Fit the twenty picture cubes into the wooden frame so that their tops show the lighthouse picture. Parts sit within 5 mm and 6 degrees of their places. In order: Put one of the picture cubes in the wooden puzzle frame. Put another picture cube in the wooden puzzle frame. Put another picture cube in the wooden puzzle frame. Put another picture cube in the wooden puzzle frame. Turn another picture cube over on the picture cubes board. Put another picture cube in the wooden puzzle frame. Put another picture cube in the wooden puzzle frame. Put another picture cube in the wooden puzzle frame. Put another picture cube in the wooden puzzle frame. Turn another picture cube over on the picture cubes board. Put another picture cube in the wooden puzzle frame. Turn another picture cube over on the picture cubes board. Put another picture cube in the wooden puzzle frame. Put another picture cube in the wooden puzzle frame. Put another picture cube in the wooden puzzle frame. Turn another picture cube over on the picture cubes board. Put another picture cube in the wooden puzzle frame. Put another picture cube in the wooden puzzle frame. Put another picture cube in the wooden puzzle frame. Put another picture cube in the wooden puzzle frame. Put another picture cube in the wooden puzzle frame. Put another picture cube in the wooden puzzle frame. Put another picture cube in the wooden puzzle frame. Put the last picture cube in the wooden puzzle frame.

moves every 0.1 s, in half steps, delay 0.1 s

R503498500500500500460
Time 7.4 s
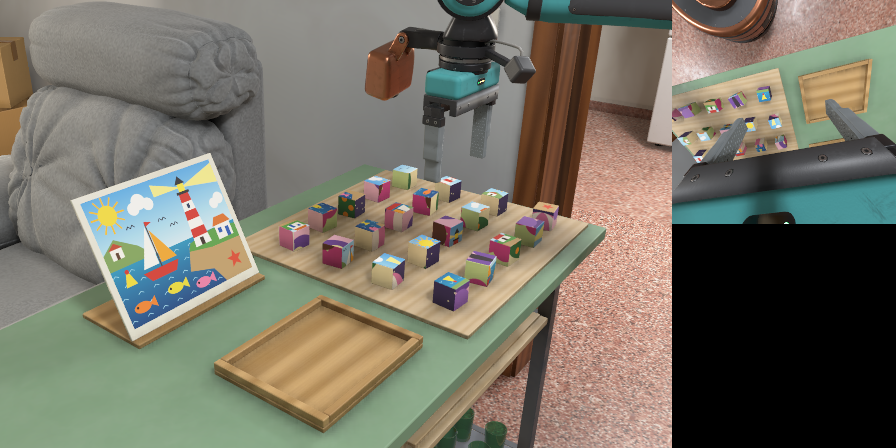C525 R539581467500600500439500421110

R504498505500500500460
R503498513500500500465
R502498542500502500500
R499498577
R500504617500504500500
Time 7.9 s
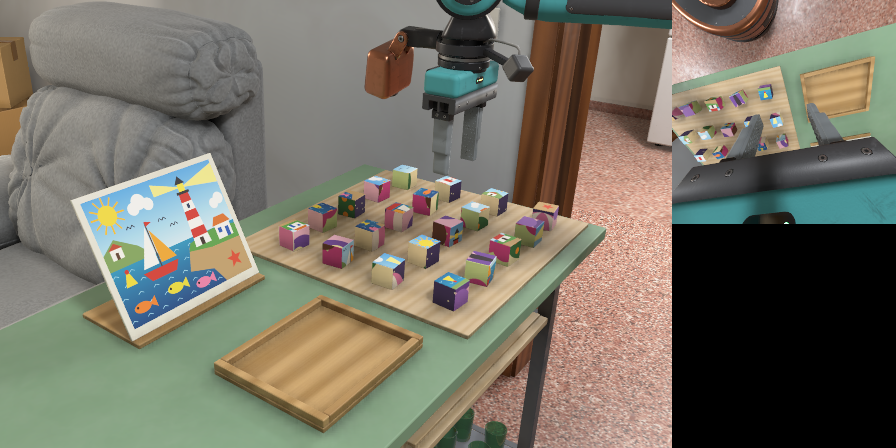C525 R539581472500600500438500421062

R500516648500506500500
R499542666500506500500
R499574673501506502500
R500608663503506500500
R501634645503506500500
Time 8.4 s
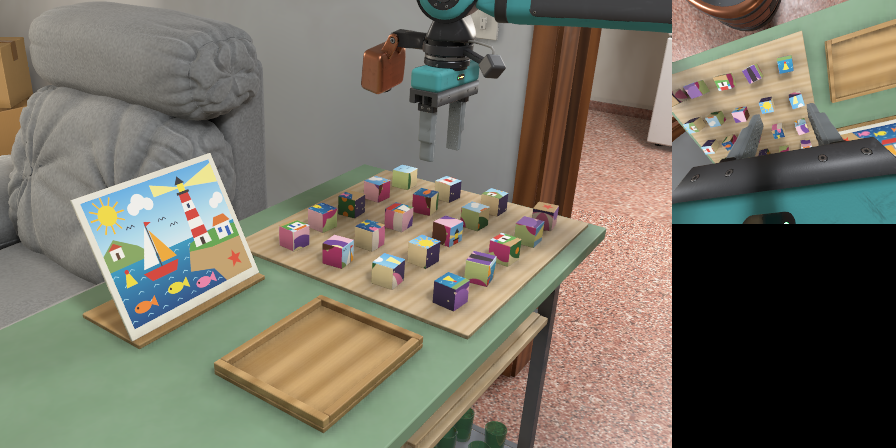C525 R538591503500600499435499424062

R501644612
R502644578
R501632547
R501614523
R502590509
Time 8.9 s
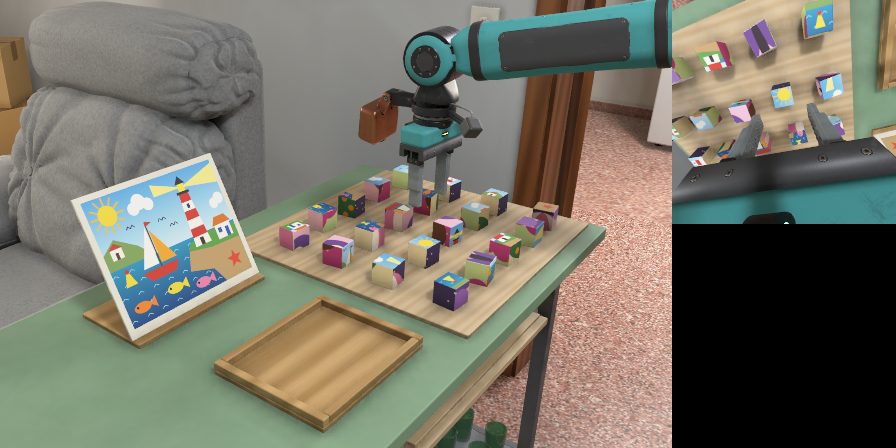C525 R538619519500600500434500425062

R501566501
R503542500
R501524499
R501510499
hold
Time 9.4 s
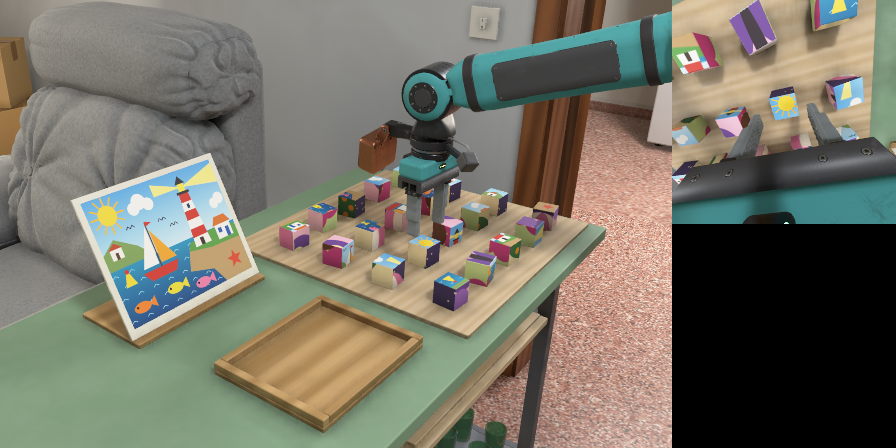C525 R538628520500600500434500425062

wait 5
R504496499
hold
hold
hold
R501500499
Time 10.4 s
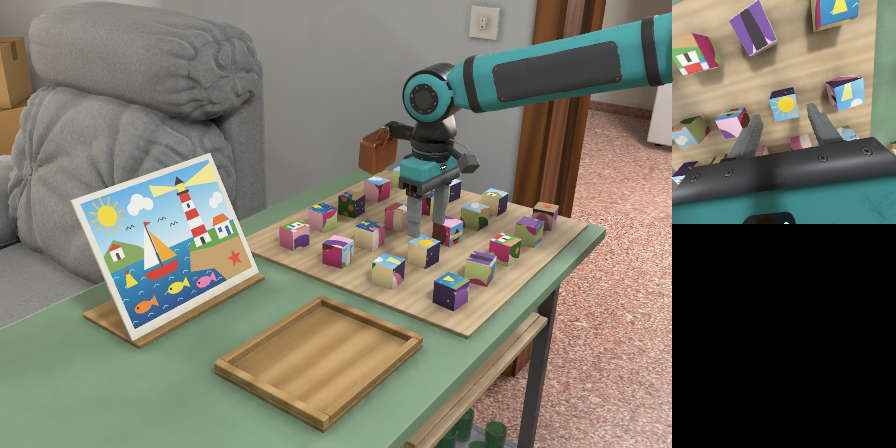C525 R538628519500600500434500425062

R500512500
R500526500
R500544500
R501554499
R501546499
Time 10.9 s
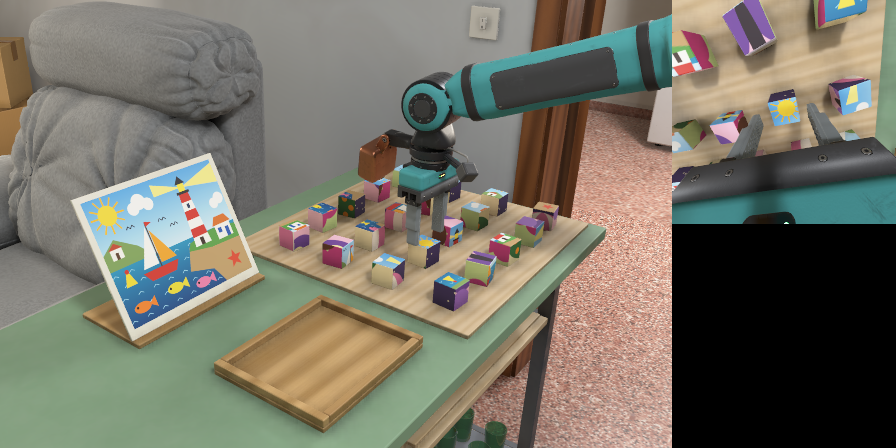C525 R538634520500600500434500425062

R501532499
R501516499
hold
hold
hold
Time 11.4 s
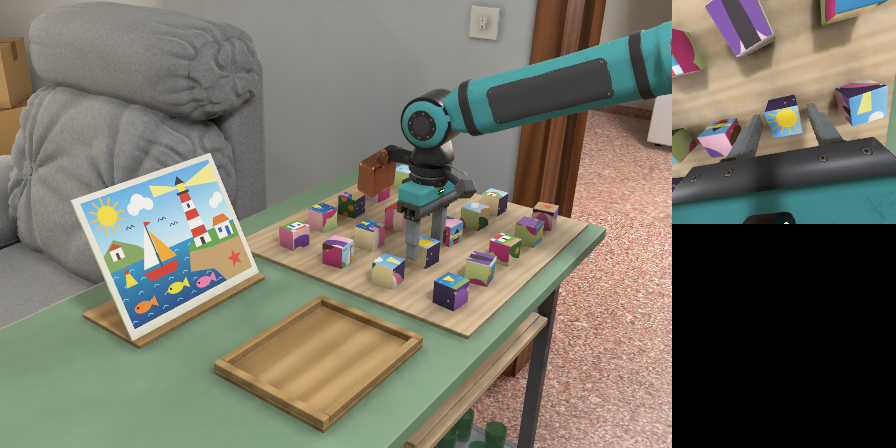C525 R538639519500600500434500425062

R503498500500502500472
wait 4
R501498499500500500493
R501496499500500500504
R501490499
R500476500
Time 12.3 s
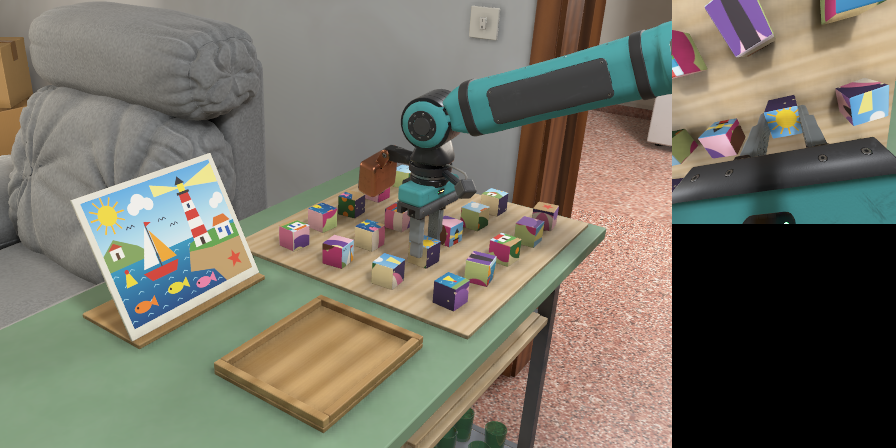C525 R538639519500600500433500426039

R497446497500498500500
R493418490500494500500
R477404472500482500500
R458406446500468500500
R432430416500450500500
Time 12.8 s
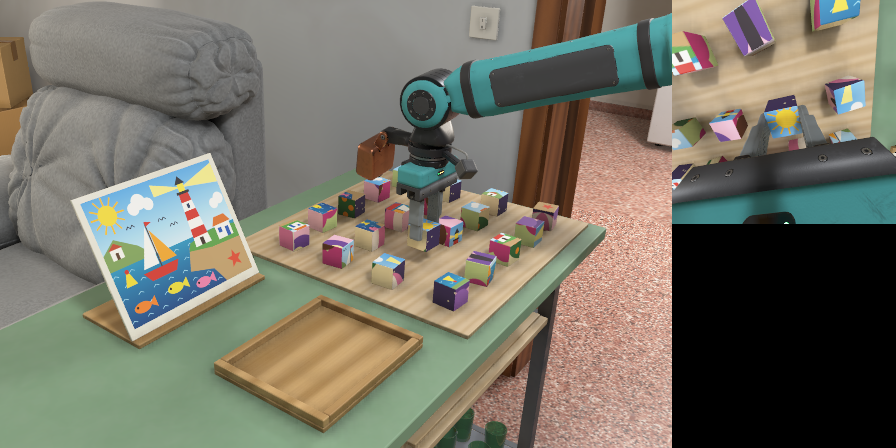C525 R536627517500600500437500422039

R412456394500436500500
R399478380498426501500
R394492373498422501500
R391498369498422501500
R391498368498422501500
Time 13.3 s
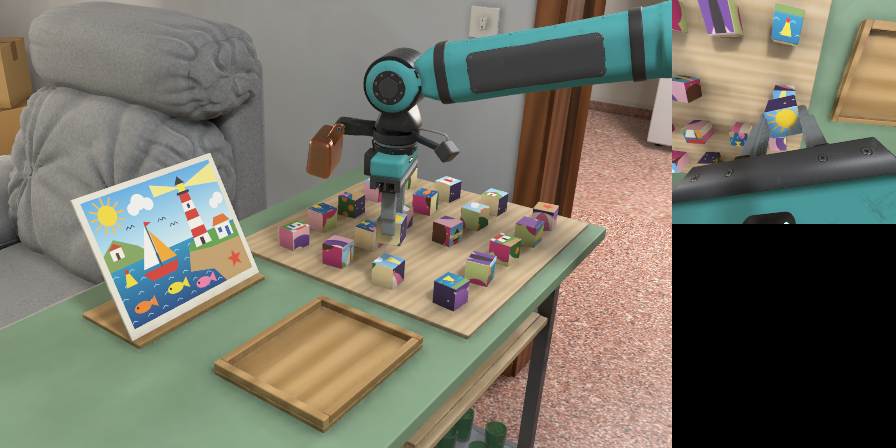C525 R518619496500600501479501402039

R389498368498422500500
R391498370498420500500
R389500369498420500500
R390500370498420502500
R392500371498422501500
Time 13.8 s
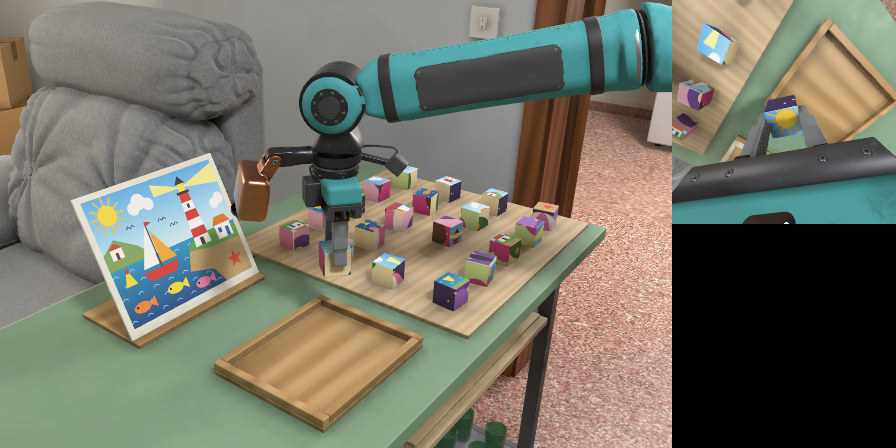C525 R495619470501600501533501406039

R396500375497424501500
R407504387497432501500
R421510403497442500500
R443516431499458502500
R462520453499470501500
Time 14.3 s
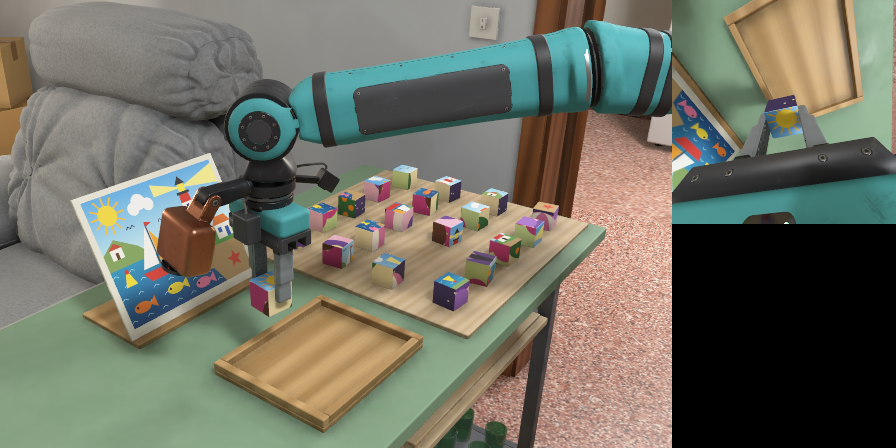C525 R476620447500600500573500432039

R480520475
R491520489
R499516496
R502510499
hold
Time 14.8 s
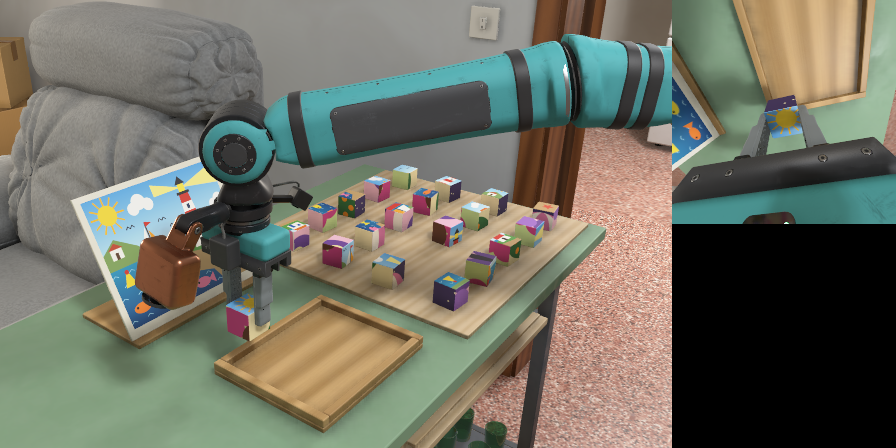C525 R472625442500600500579500439039

R502502499
hold
hold
R503496500
hold
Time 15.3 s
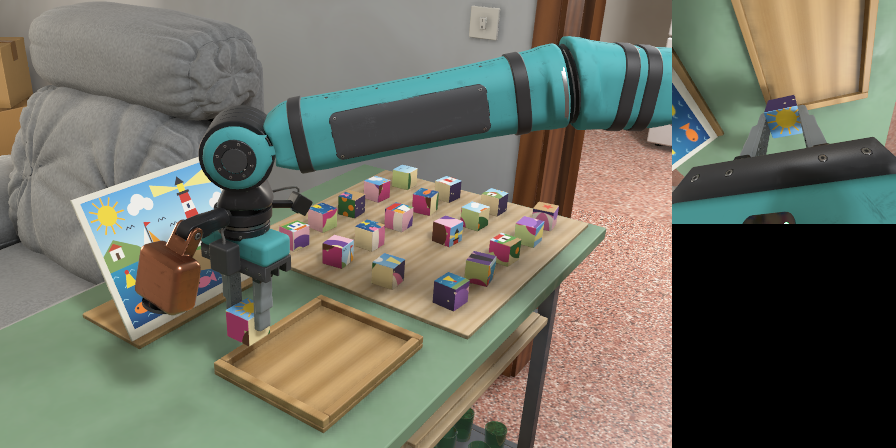C525 R472626442500600500579500439039

hold
hold
hold
hold
R504496502
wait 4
R501504502
R501516502
R502534503
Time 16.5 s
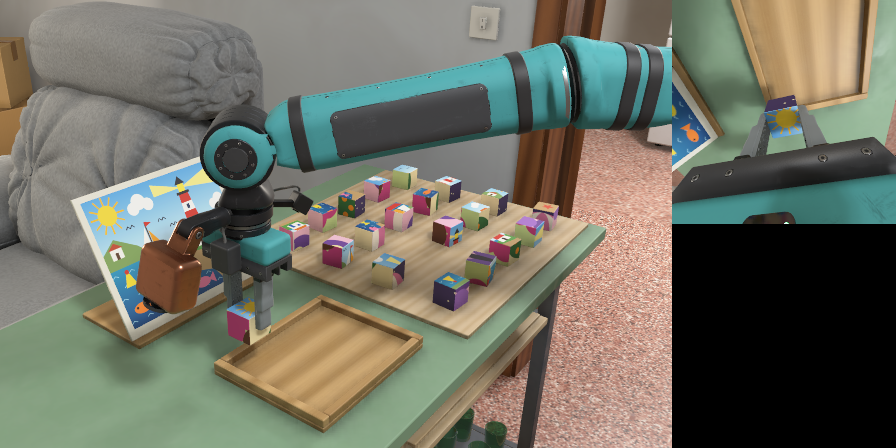C525 R472626442500600500579500439039

R504550502
R504554502
R503552500
R500538500
R500526500
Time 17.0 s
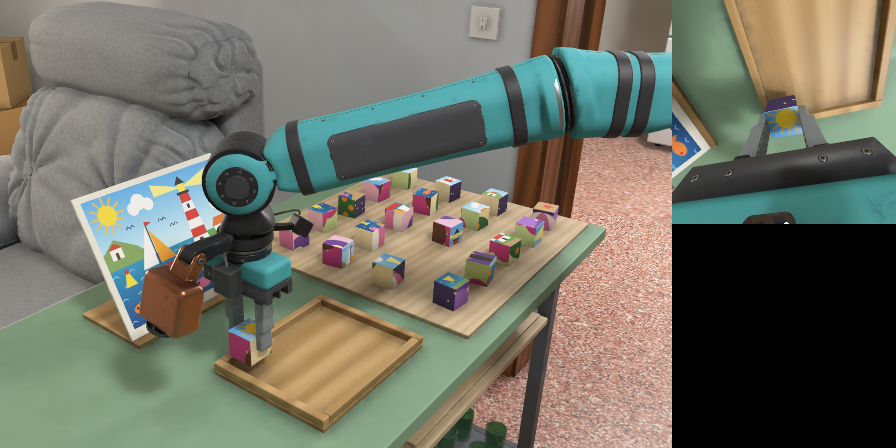C525 R472637443500600500579500439039

R497514500
R497504500
hold
hold
hold
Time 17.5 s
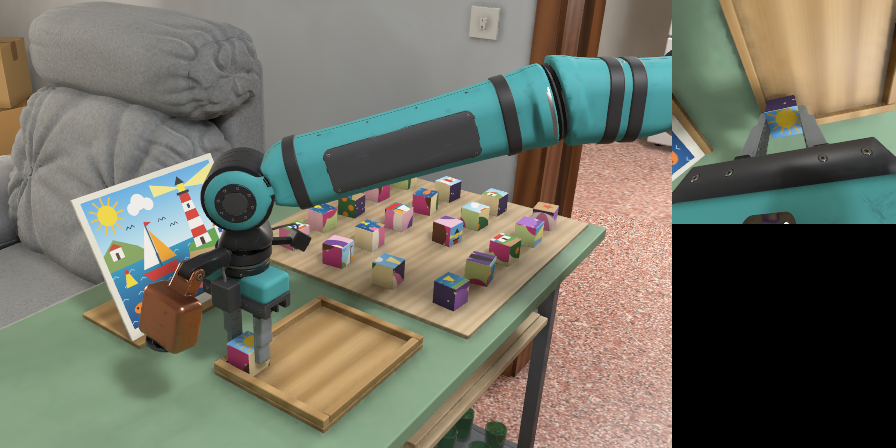C525 R471639443500600500579500439039

R502498499500500500510
R503498500500500500504
R503496500
R503488500
R503474500
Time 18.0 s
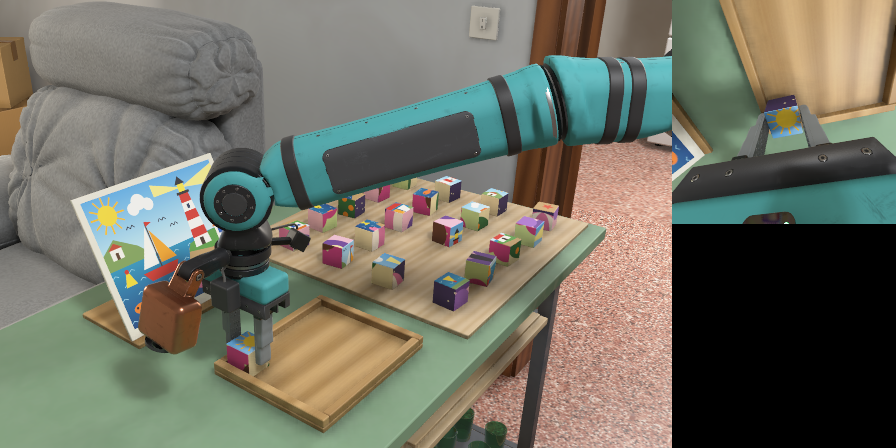C525 R471639443500600500579500439043

R503446500
R505422504
R515414516500506500500
R530422535500512500500
R556446565500522500500
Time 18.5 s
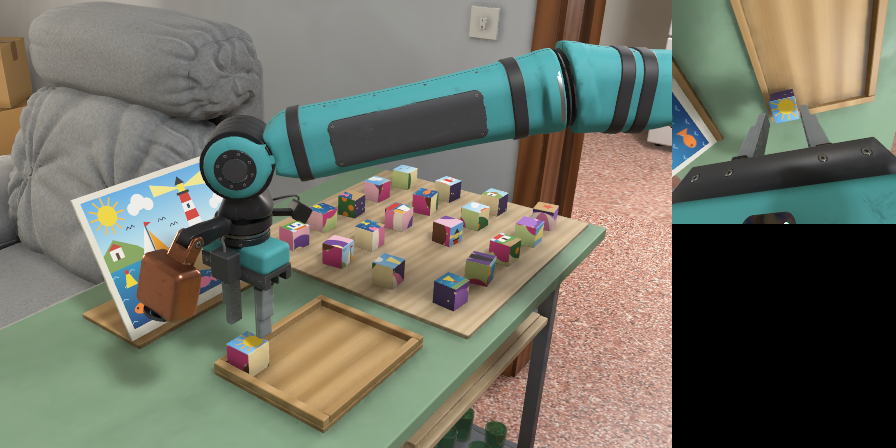C525 R473626445500600500578500437043

R579468595500532500500
R599486618500540500500
R608494629500544500500
R613496634500546500500
R615496637501548498500
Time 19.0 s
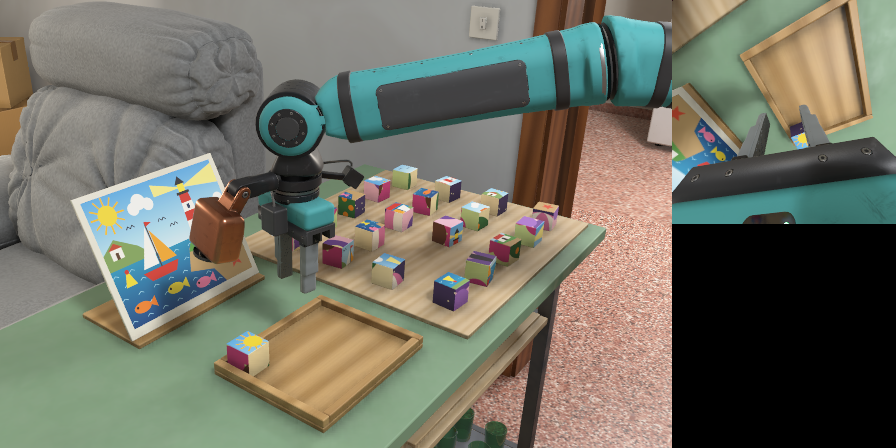C525 R491622467500600499559499419043

R615496638503548500500
R614498638503548499500
R615498637503548499500
R615498638500548500500
R617496638500548500500
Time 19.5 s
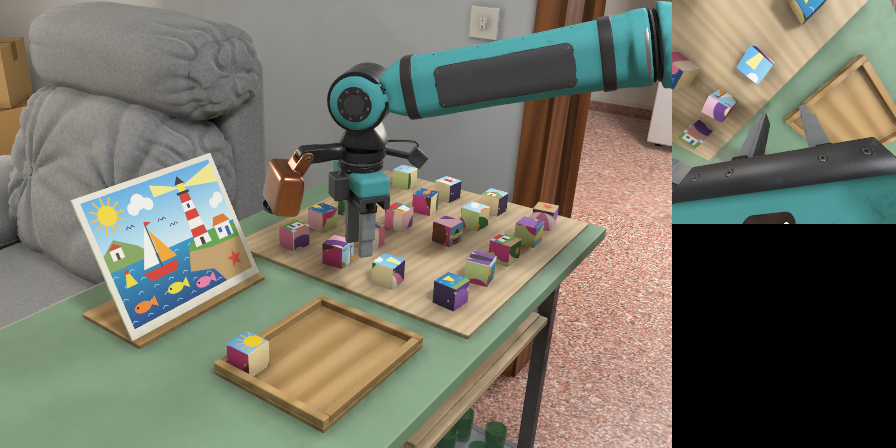C525 R513622494500600499529500404043

R616498637500546500500
R617498637502546498500
R616498638502546498500
R615498640502548498500
R614498639502548498500
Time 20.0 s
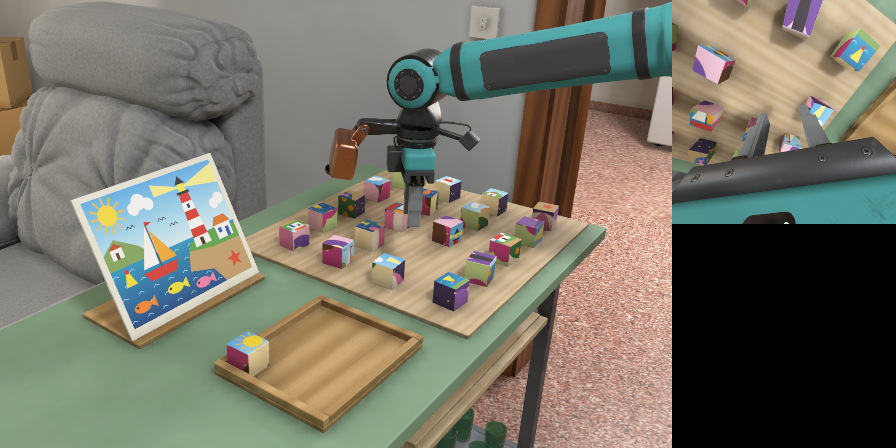C525 R536622522499600499496499400043

R615498638502548498500
R615498639502548498500
R616496638502548500500
R614498639502546500500
R613498636502546499500
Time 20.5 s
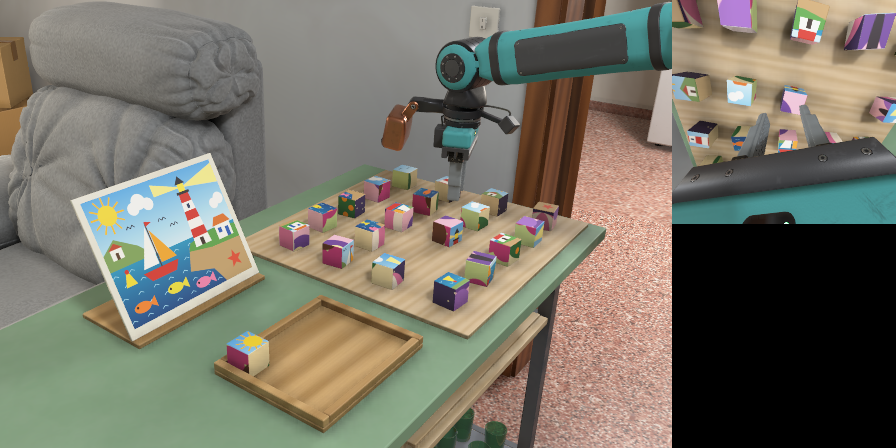C525 R558622549499600499463499407043

R610500631503544497500
R599504617503540496500
R584508600504534498500
R563514574502526499500
R541518549502518499500
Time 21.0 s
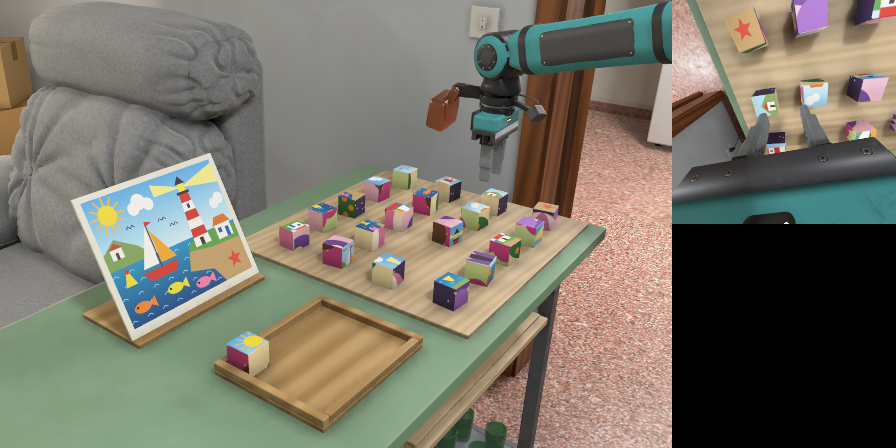C525 R577624572499600500440499420043

R523522528
R510520513
R505516503
R502510499
R502506499
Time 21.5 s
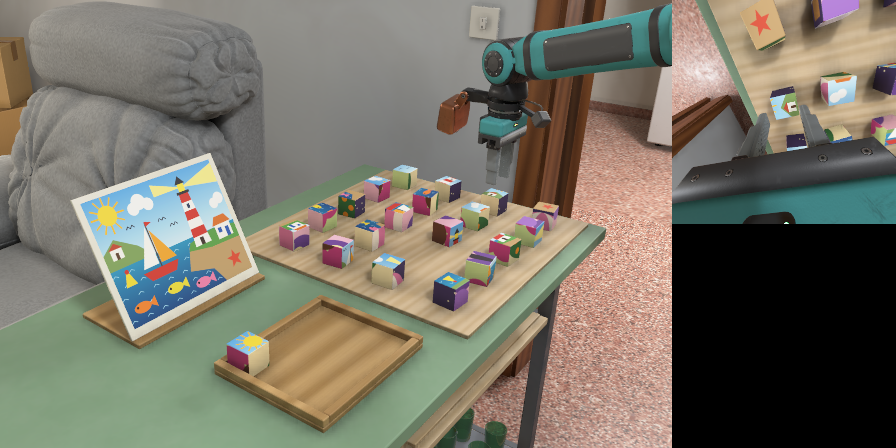C525 R580628576500600500437500423043

hold
hold
R499498498
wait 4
R499498496
hold
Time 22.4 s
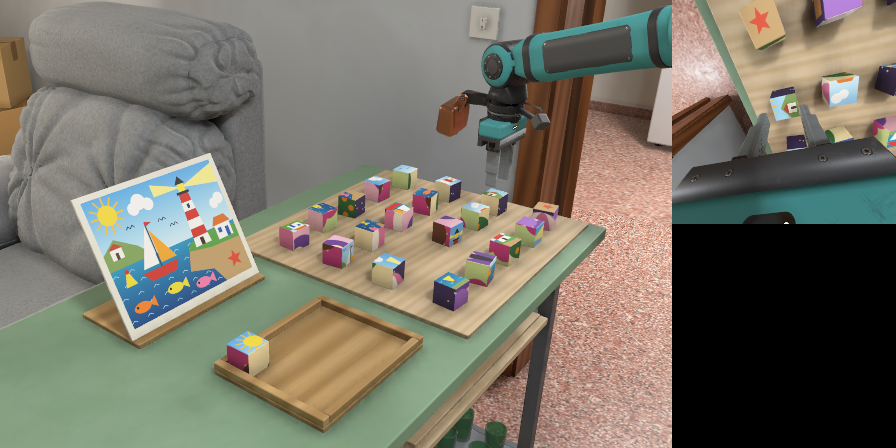C525 R580628576500600500437500423043

hold
hold
hold
R500510497500500500519
R500526497
R500544497
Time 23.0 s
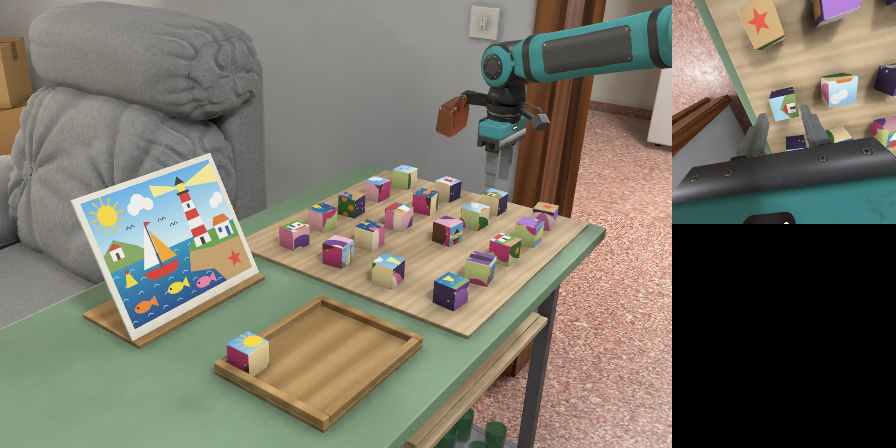C525 R580629575500600500437500423062

R500554497
R500548497
R500532497
R500516497
hold
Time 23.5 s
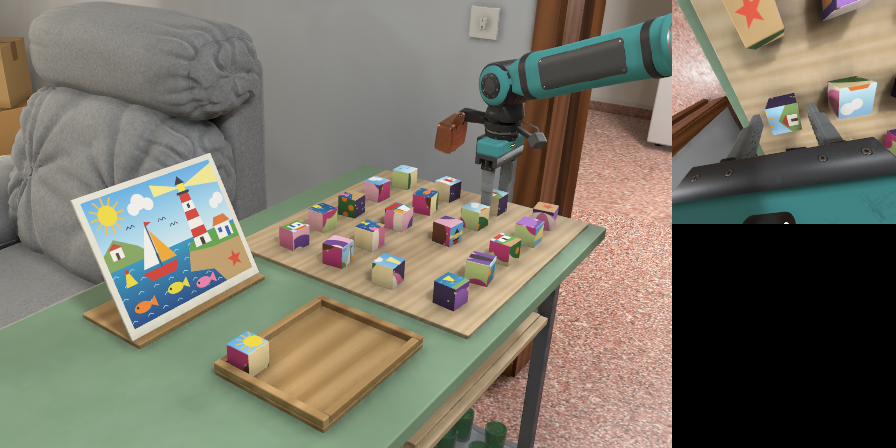C525 R579638575500600500437500423062

hold
hold
hold
R500498497500500500472
hold
hold
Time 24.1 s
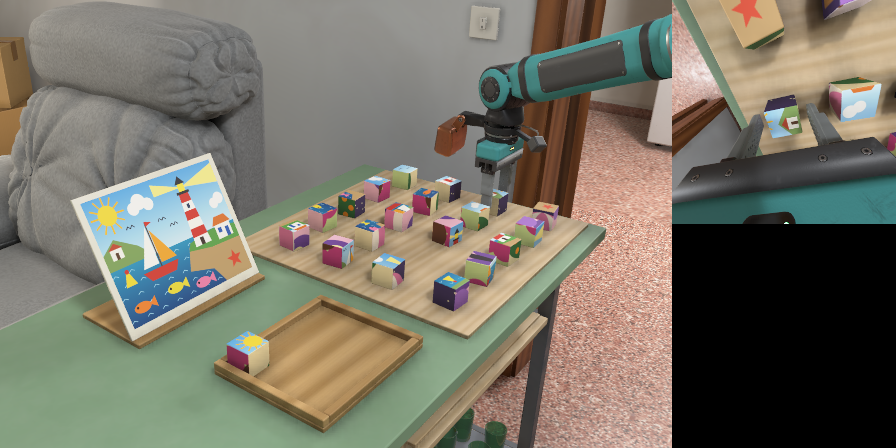C525 R579639575500600500437500423041

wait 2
R502498499500500500494
R502492499
R502484499
R499462496
R496432493
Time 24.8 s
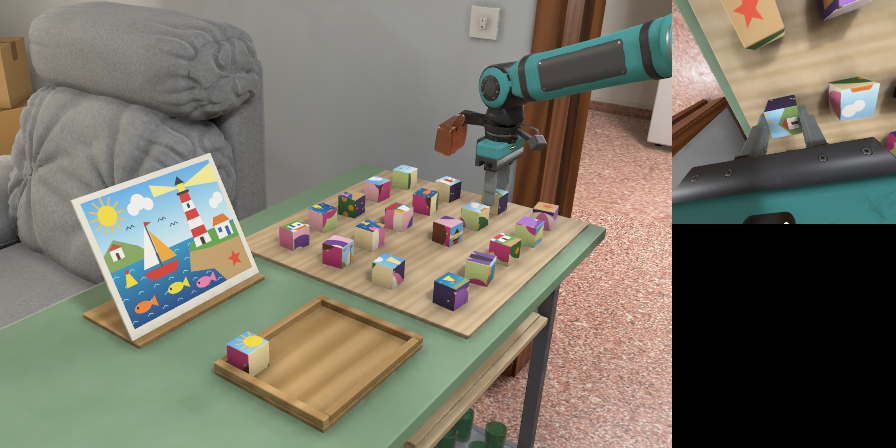C525 R579637575500600500437500423039

R485410479500494500500
R472400456500486500500
R450414425500476500500
R429440395500466500500
R415468374500460500500
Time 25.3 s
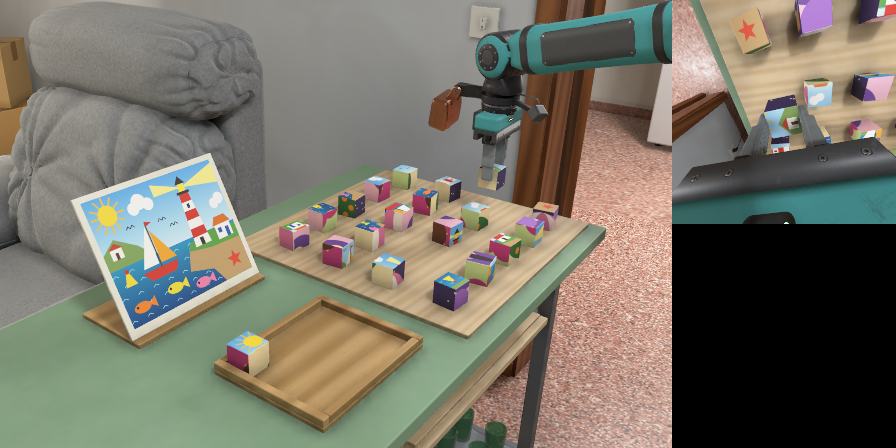C525 R573621566500600500446500416039

R408486362500456500500
R405494356498454501500
R403498356499454503500
R404498356499454503500
R403500355499454503500
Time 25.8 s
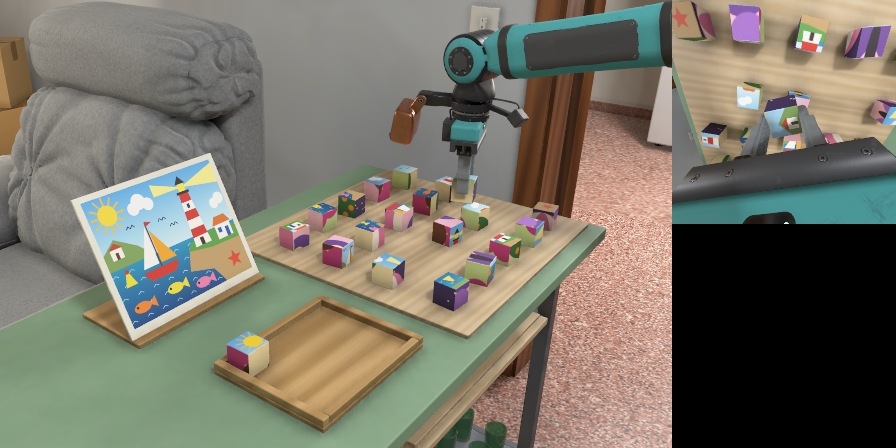C525 R554619538501600501474501403039

R404498356498454501500
R404498356498454500500
R404498355498454500500
R404498356498454502500
R404498356498454502500
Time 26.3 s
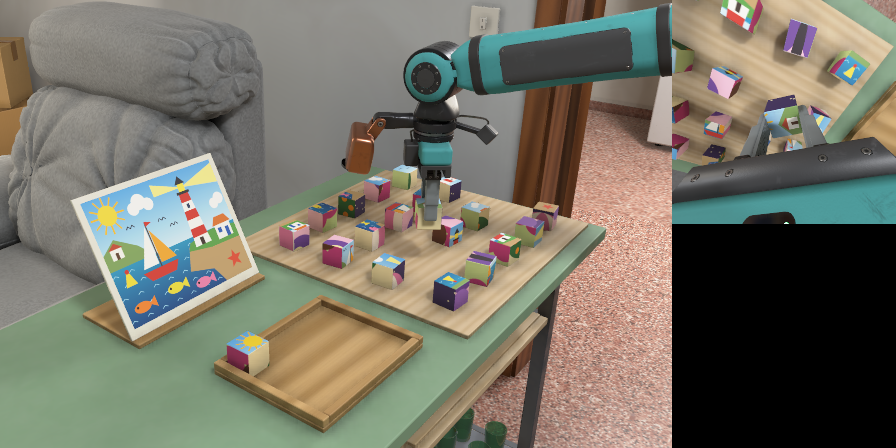C525 R534619510501600501506501400039

R403498358498454502500
R402500356498454502500
R402500356498454500500
R403498357498454501500
R405500356497454501500
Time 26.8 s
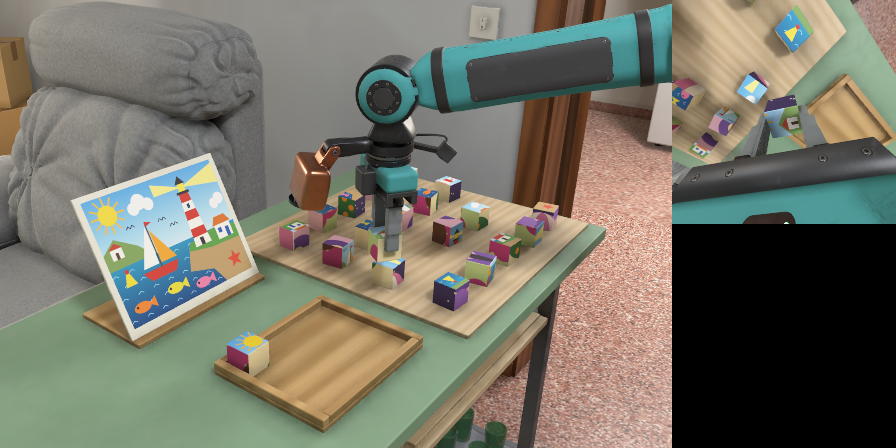C525 R512619478501600501541500409039

R403500357497454501500
R403500356497454501500
R403498358499454502500
R407498360499454502500
R414502371499458502500
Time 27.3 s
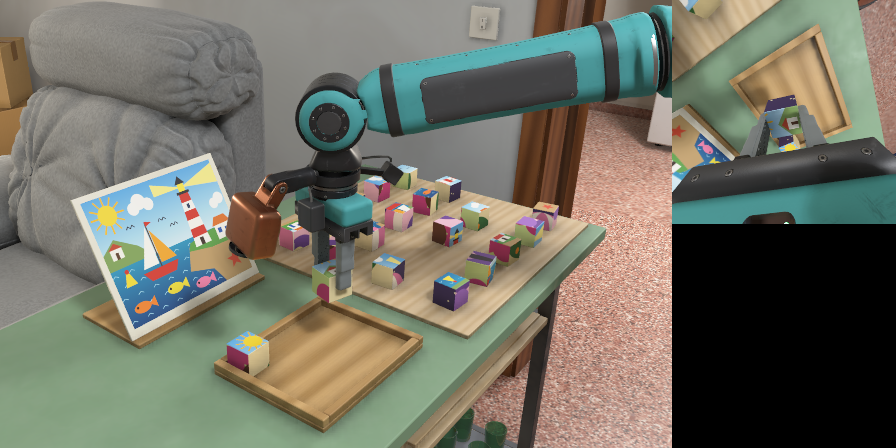C525 R495619453500600501565500424039

R424508385497462500500
R438514409497470500500
R457518436499480501500
R475520461500488500500
R488518479
